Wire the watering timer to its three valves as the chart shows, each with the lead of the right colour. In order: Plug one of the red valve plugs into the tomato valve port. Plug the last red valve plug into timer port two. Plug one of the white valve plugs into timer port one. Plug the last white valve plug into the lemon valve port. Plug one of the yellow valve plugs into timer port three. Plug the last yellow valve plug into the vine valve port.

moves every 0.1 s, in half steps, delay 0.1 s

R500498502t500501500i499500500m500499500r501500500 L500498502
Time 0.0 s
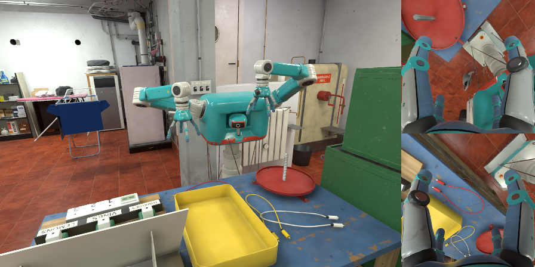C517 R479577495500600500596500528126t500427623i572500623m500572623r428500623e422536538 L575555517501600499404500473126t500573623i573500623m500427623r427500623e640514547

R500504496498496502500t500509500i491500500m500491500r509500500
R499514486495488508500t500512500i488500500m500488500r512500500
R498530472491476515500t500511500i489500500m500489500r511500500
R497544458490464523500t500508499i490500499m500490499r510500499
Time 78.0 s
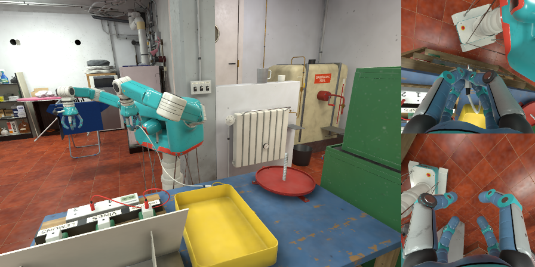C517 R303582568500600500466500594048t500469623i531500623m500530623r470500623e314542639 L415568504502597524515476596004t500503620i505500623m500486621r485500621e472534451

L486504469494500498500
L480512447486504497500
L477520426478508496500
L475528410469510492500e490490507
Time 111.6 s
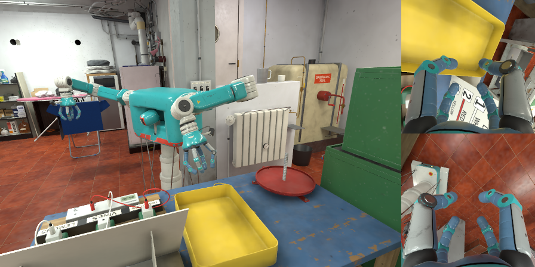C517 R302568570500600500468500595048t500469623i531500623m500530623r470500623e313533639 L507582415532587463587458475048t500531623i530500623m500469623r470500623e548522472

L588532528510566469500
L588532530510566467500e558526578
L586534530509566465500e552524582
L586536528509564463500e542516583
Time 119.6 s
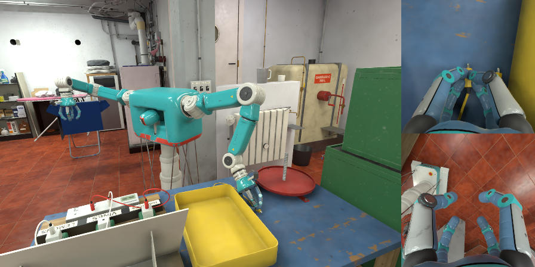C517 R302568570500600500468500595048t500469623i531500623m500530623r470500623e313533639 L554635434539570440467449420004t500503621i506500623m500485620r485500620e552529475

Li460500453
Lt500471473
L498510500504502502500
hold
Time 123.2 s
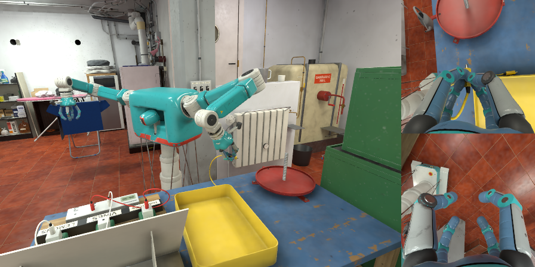C517 R302568570500600500468500595048t500469623i531500623m500530623r470500623e313533639 L526587459549580533579474445003t500501620i506500622m500485621r486500620e553518483

L382484535499450492500
L379488525492452495500
L379492517484452495500
L376496509476452498500
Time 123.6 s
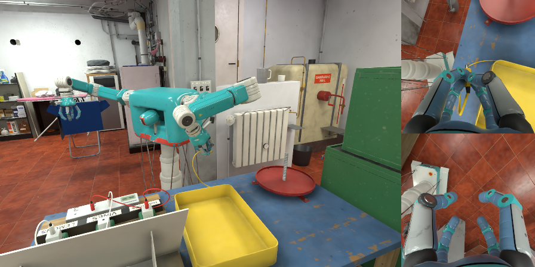C517 R302568570500600500468500595048t500469623i531500623m500530623r470500623e313533639 L496584465536582544593467484003t500501620i506500622m500485621r486500620e544525468

L378500503470456502500e442516446
L380502499464460507500
L379504497463462509500
L379506495463464511500
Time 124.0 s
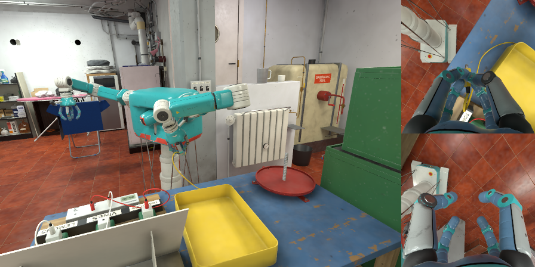C517 R302568570500600500468500595048t500469623i531500623m500530623r470500623e313533639 L472585464523592532594471516003t500501620i506500622m500485621r486500620e531528456

L377508495461466513500
L378510501461468513500
L380510505463472515500
L384508504467474514500
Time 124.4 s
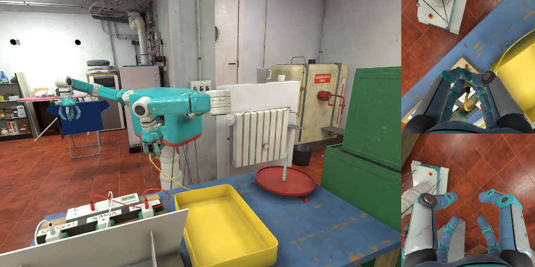C517 R302568570500600500468500595048t500469623i531500623m500530623r470500623e313533639 L444588463509599508589488544003t500501620i506500622m500485621r486500620e510531447

L390508506471478514500e397502484
L396510508473480514500
L402510507473482514500
L404510505473484514500
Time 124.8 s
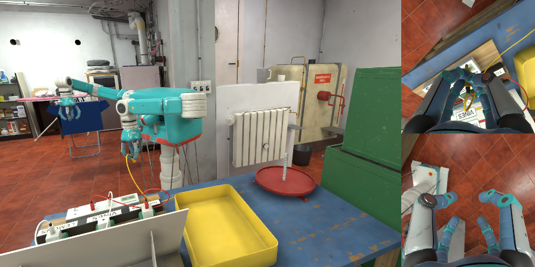C517 R302568570500600500468500595048t500469623i531500623m500530623r470500623e313533639 L417590463499599485580510559003t500501620i506500622m500485621r486500620e488532445

L404510503475484512500
L404512501475486512500
L404514499475486514500
L407516495475486512500
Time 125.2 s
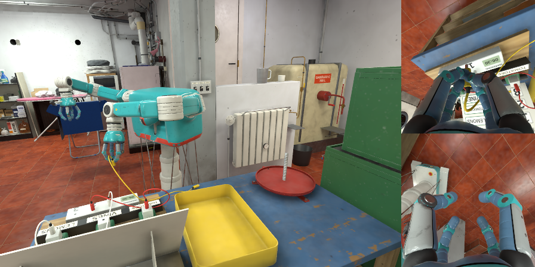C517 R302568570500600500468500595048t500469623i531500623m500530623r470500623e313533639 L396594462493594466572528564003t500501620i506500622m500485621r486500620e466535448

L415516490475488510500
L435514489480492507500
L459510489486494505500
L481504493t500475477i462500458m500536468r533500470
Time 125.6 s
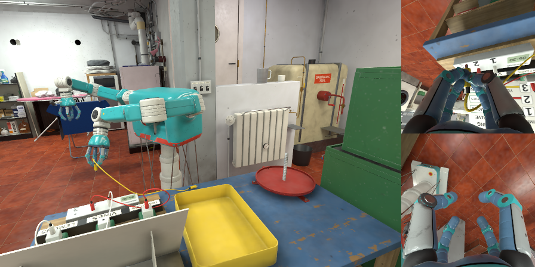C517 R302568570500600500468500595048t500469623i531500623m500530623r470500623e313533639 L383597460492588454566539564003t500501620i506500622m500485621r486500620e452538454

L496500498t500480483i466500468m500530477r528500478
Lt500481484i468500470m500528479r526500480
hold
hold
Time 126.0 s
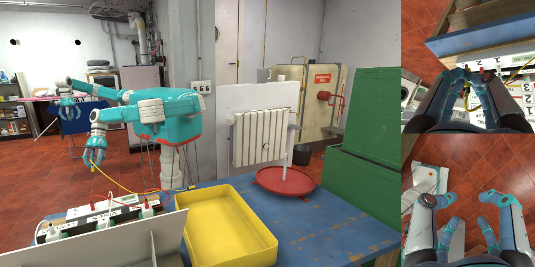C517 R302568570500600500468500595048t500469623i531500623m500530623r470500623e313533639 L383597459492588453566540564003t500501620i506500622m500484621r486500620e452538455

hold
L502496502
hold
L502496502
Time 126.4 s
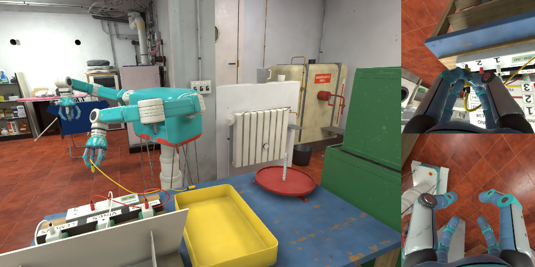C517 R302568570500600500468500595048t500469623i531500623m500530623r470500623e313533639 L383597459492588453566540564003t500501620i506500622m500484621r486500620e452538455

hold
hold
L495496488
L486494473498498498500
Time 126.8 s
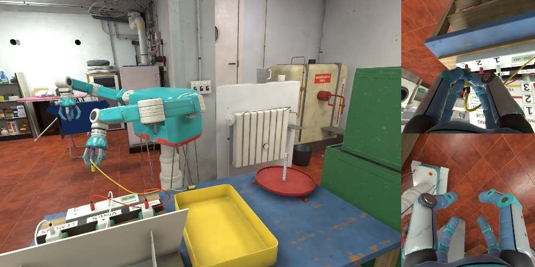C517 R302568570500600500468500595048t500469623i531500623m500530623r470500623e313533639 L382597458492588453566540564003t500501620i506500622m500484621r486500620e452538454

L482496451494496494500e487494509
L481500431491494491500t500481485
L485510411487490487500
L493522398485488485500
